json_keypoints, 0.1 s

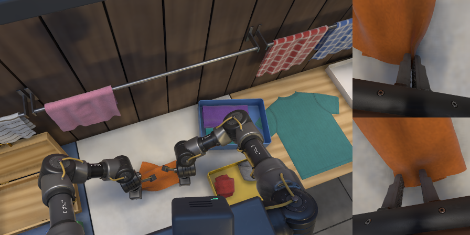R 352 -89 24, 7 2 -100, 97 -22 6, 28. L 355 123 24, -1 -5 -100, -98 22 0, 5. Camera 109 27 1284, 39 -13 -91, -31 -95 0
{"right": {"points": [344.1, -90.8, 143.5, 328.8, -83.6, 22.3, 375.7, -94.2, 25.3]}, "left": {"points": [356.1, 129.4, 144.1, 342.8, 126.0, 24.2, 366.9, 120.6, 24.2]}}

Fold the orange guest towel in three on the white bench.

{"right": {"points": [348.8, -92.3, 143.4, 338.6, -86.2, 22.4, 375.7, -94.7, 24.9]}, "left": {"points": [356.3, 129.4, 144.0, 343.2, 126.0, 24.2, 366.8, 120.7, 24.2]}}
